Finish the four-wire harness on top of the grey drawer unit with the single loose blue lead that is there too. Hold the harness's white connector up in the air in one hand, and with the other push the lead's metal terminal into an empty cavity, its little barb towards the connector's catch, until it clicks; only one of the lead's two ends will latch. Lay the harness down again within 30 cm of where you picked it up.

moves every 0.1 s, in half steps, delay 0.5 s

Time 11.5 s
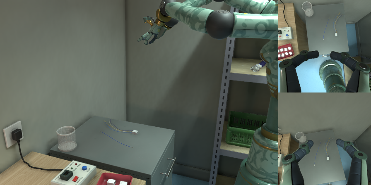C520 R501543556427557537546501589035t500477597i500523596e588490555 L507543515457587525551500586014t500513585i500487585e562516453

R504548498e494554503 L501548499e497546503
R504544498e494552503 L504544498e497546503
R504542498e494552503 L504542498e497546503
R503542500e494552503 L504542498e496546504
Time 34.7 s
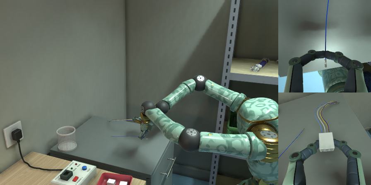C520 R496648557425556536554519582014t500490595i500515597e579601572 L503652517486597521552489584000t500505585i500497585e548622458

R512476478460524523500 L507478484531492496500
R513474480460524523500 L508478486531492496500
R513474480458522521500 L508478486531492496500
R513476480458522521500e500500500 L507480487531490496500
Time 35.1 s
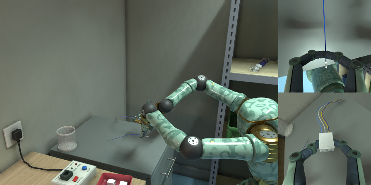C520 R498643553422553534560547565014t500490595i500515597e580602574 L504648514487591539547471583000t500505585i500497585e548624451

R513476480457520520500e500500500 L507480487531490496500
R512474478457520520500e497508500 L508478486532492495500
R513476480457522520500 L507478487532492495500
R513476480458522521500 L507480487531492496500
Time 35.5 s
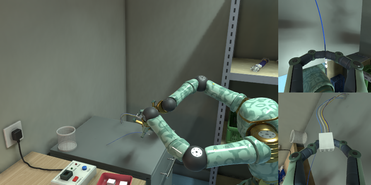C520 R501637548419550532558575531014t500490595i500515597e581603576 L505643511487578561540448575000t500505585i500497585e549629439

R513476480457520523500 L507480487531492496500
R513476480455520521500 L507478487531492496500
R512474481455520519500 L508478488531492496500
R512474481455518519500 L509480487531492496500
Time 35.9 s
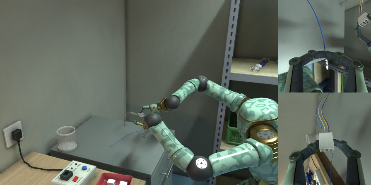C520 R503632543417547529548588495014t500490595i500515597e582604577 L506638509485562577533430563000t500505585i500497585e552634431

R513476480455516519500 L507480487531490496500
R513476480454516517500 L508480488531490496500
R513476480454516517500 L508480488531492496500
R513476480454516517500e493506493 L508480488532492495500
